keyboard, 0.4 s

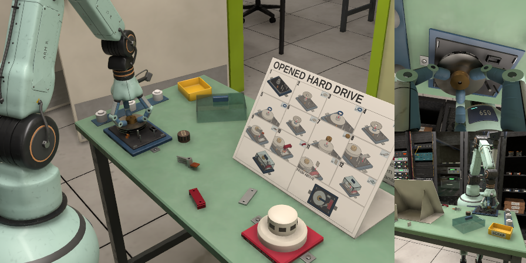R -244 707 1255, 0 100 0, 32 0 -95, 38, tips 0 -28 132, 23 13 133, -23 14 132. Base. Camera 748, -3 51 86, 100 6 0

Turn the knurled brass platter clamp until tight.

> q46 x1 thumb 0 1 0 index -6 -3 -2 middle 6 -4 -2
